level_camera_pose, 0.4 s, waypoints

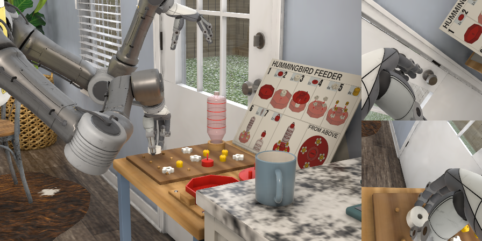R -80 462 1491, 0 100 0, 22 0 98, 30, tips 15 26 134, 26 73 136, 6 72 135, -11 43 66. L 33 196 1786, 12 95 30, -97 18 -18, 104, tips 9 10 133, 25 -112 135, 6 -113 135, -11 -113 131. Base. Camera 508, 0 25 97, 100 1 0
R480616623500600500522500598030t500500500i500500500m500500500r500500500 L508549697512595530403518482104t500500500i500500500m500500500r500500500 B500500500

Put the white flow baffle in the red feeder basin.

R492612601500600500533500594016t501512497i499493499m500495498r500502495 L508549696
